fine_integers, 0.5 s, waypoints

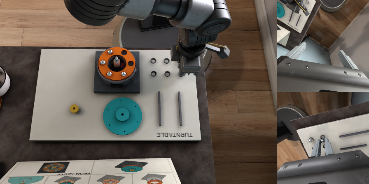R 448 -126 803, 0 0 -100, 98 -19 0, 14. L 567 79 1103, 0 0 -100, -17 98 0, 110. Camera 782 -359 1564, -35 11 -93, 21 98 3
44805,-12593,80322,24231,19943,38,1425,56652,7941,110321,2733,-31287,45,11000

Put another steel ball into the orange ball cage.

40875,-21362,85683,24252,19951,25,25,56616,7937,110350,2731,-31291,41,11000
